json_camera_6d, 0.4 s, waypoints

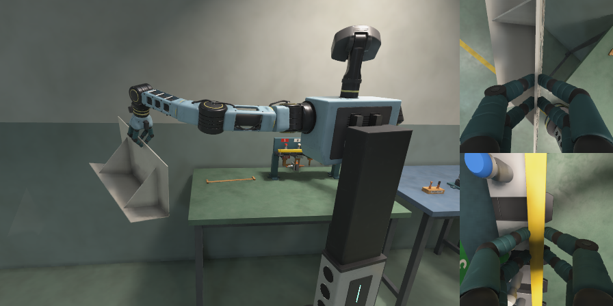R 544 -21 1600, -4 91 42, 10 42 -90, 13, tips 19 -14 130, 19 15 130, -19 15 130, -19 -14 130. L -377 -48 1041, -23 78 59, 70 -29 66, 0, tips 19 7 129, 19 -5 130, -19 -6 130, -19 7 130. Base. Camera 697, 3 -95 -31
{"right": {"position": [0.544, -0.021, 1.600], "rotation": [0.995, -0.003, 0.104, 0.096, 0.424, -0.900], "gripper": 0.013, "thumb": [0.019, -0.014, 0.130], "index": [0.019, 0.015, 0.130], "middle": [-0.019, 0.015, 0.130], "ring": [-0.019, -0.014, 0.130]}, "left": {"position": [-0.377, -0.048, 1.041], "rotation": [-0.676, -0.562, 0.477, 0.699, -0.285, 0.656], "gripper": 0.000, "thumb": [0.019, 0.007, 0.129], "index": [0.019, -0.005, 0.130], "middle": [-0.019, -0.006, 0.130], "ring": [-0.019, 0.007, 0.130]}, "base": [0.000, 0.000, 0.000]}

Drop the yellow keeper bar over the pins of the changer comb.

{"right": {"position": [0.544, -0.020, 1.601], "rotation": [0.995, -0.003, 0.104, 0.095, 0.429, -0.898], "gripper": 0.000, "thumb": [0.019, 0.012, 0.116], "index": [0.019, -0.028, 0.096], "middle": [-0.019, -0.029, 0.094], "ring": [-0.019, 0.026, 0.100]}, "left": {"position": [-0.377, -0.049, 1.041], "rotation": [-0.674, -0.564, 0.477, 0.700, -0.283, 0.655], "gripper": 0.000, "thumb": [0.019, -0.008, 0.121], "index": [0.020, 0.023, 0.110], "middle": [-0.018, 0.019, 0.115], "ring": [-0.018, -0.022, 0.110]}, "base": [0.000, 0.000, 0.000]}
